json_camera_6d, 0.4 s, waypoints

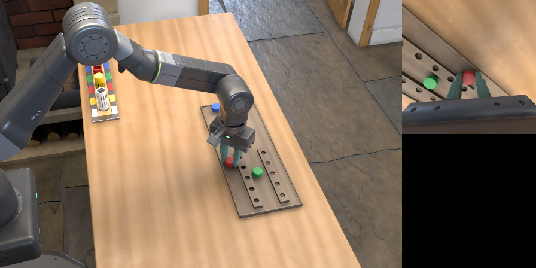R 79 67 1358, -1 71 71, -86 -36 35, 26. Base. Camera 1040, 0 -71 -71
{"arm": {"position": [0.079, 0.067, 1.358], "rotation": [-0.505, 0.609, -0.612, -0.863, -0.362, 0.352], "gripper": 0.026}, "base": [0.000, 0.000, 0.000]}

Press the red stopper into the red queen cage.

{"arm": {"position": [0.070, 0.044, 1.347], "rotation": [-0.505, 0.609, -0.612, -0.863, -0.362, 0.352], "gripper": 0.001}, "base": [0.000, 0.000, 0.000]}
